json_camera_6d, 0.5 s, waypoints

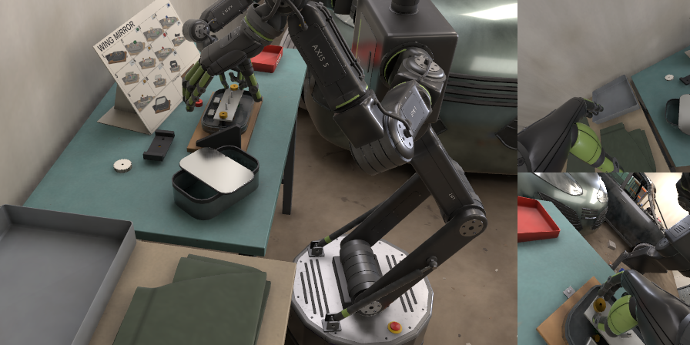R -79 -277 1742, 0 77 63, 100 -7 7, 30, tips 15 24 124, 24 70 125, 6 69 125, -10 40 66, -21 39 59. L -61 -134 980, -1 77 64, 100 -4 6, 96, tips 15 12 123, 21 -106 124, 4 -106 125, -13 -107 122, -28 -104 102. Base. Camera 1791, 1 -77 -63
{"right": {"position": [-0.079, -0.277, 1.742], "rotation": [-0.099, -0.631, 0.770, 0.995, -0.066, 0.074], "gripper": 0.030, "thumb": [0.015, 0.024, 0.124], "index": [0.024, 0.070, 0.125], "middle": [0.006, 0.069, 0.125], "ring": [-0.010, 0.040, 0.066], "little": [-0.021, 0.039, 0.059]}, "left": {"position": [-0.061, -0.134, 0.980], "rotation": [-0.077, -0.634, 0.770, 0.997, -0.044, 0.064], "gripper": 0.096, "thumb": [0.015, 0.012, 0.123], "index": [0.021, -0.106, 0.124], "middle": [0.004, -0.106, 0.125], "ring": [-0.013, -0.107, 0.122], "little": [-0.028, -0.104, 0.102]}, "base": [0.000, 0.000, 0.000]}

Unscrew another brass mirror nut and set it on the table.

{"right": {"position": [-0.077, -0.277, 1.744], "rotation": [0.805, -0.378, 0.458, 0.594, 0.510, -0.623], "gripper": 0.018, "thumb": [0.015, 0.030, 0.124], "index": [0.024, 0.061, 0.126], "middle": [0.006, 0.063, 0.125], "ring": [-0.010, 0.040, 0.066], "little": [-0.021, 0.039, 0.059]}, "left": {"position": [-0.061, -0.134, 0.980], "rotation": [-0.077, -0.633, 0.770, 0.997, -0.043, 0.065], "gripper": 0.096, "thumb": [0.015, 0.012, 0.123], "index": [0.021, -0.106, 0.124], "middle": [0.004, -0.106, 0.125], "ring": [-0.013, -0.107, 0.122], "little": [-0.028, -0.104, 0.102]}, "base": [0.000, 0.000, 0.000]}
